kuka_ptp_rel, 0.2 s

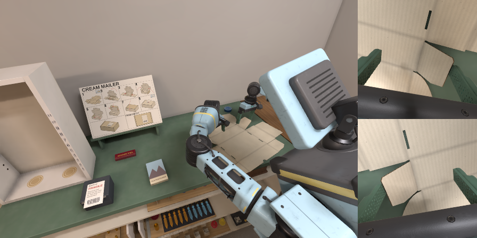R joints 128 30 -95 69 105 -84 34, 632 -182 74, -1 18 -98, -7 98 19, 110. L joints 127 16 -93 68 101 -82 55, 618 57 73, 1 -17 -99, -6 98 -17, 110. Torso joints 342. Base. Camera 8 561 753, 74 -34 -58, -47 -88 -8

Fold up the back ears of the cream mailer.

R: PTP_REL {A1 -0.81, A2 0.98, A3 3.31, A4 -0.20, A5 3.39, A6 0.84, A7 -0.67}
R: GRIP(96.0)
L: PTP_REL {A1 -0.75, A2 1.28, A3 3.19, A4 0.93, A5 1.67, A6 2.53, A7 -0.19}
L: GRIP(96.0)
